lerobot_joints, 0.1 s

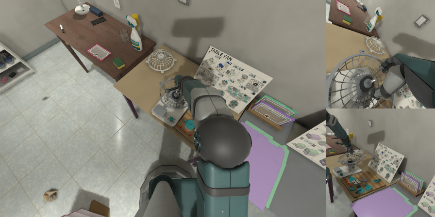R joints -92 50 83 10 1, 26 684 203, -1 0 -100, -2 100 0, 64, tips 15 7 124, 21 87 125, 4 86 125. Torso joints 715. Base. Head 90 65. Camera -60 234 884, 0 42 -91, 100 0 0
{"j1.pos": -91.5, "j2.pos": 50.4, "j3.pos": 82.6, "j4.pos": 10.0, "j5.pos": 0.8, "grip.pos": 67, "thumb_x.pos": 15.0, "thumb_y.pos": 7.2, "thumb_z.pos": 123.8, "index_x.pos": 21.3, "index_y.pos": 86.5, "index_z.pos": 125.4, "middle_x.pos": 4.3, "middle_y.pos": 86.3, "middle_z.pos": 125.2, "t1.pos": 714.9, "forward.pos": 0.0, "left.pos": 0.0, "turn_left.pos": 0.0, "pan.pos": 89.9, "tilt.pos": 65.0}

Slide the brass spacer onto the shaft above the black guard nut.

{"j1.pos": -91.6, "j2.pos": 50.2, "j3.pos": 82.6, "j4.pos": 9.8, "j5.pos": 0.2, "grip.pos": 67, "thumb_x.pos": 15.1, "thumb_y.pos": 7.4, "thumb_z.pos": 123.9, "index_x.pos": 21.4, "index_y.pos": 87.0, "index_z.pos": 125.4, "middle_x.pos": 4.3, "middle_y.pos": 86.1, "middle_z.pos": 125.1, "t1.pos": 714.9, "forward.pos": 0.0, "left.pos": 0.0, "turn_left.pos": 0.0, "pan.pos": 89.9, "tilt.pos": 65.0}
